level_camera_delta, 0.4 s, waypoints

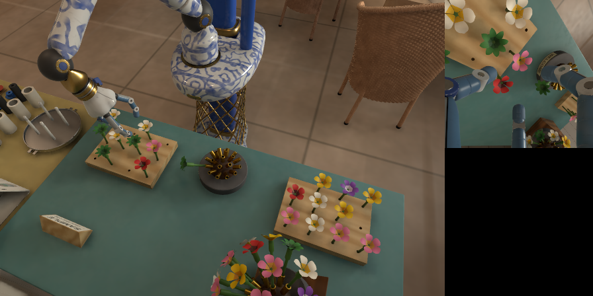R -302 645 567, 39 92 6, 91 -37 -18, 62, tips 0 -39 147, 34 19 147, -34 19 146. Base. Camera 867, -1 81 59, 100 1 0

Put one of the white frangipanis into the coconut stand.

R423567546488479543500t500500500i500500500m501500500
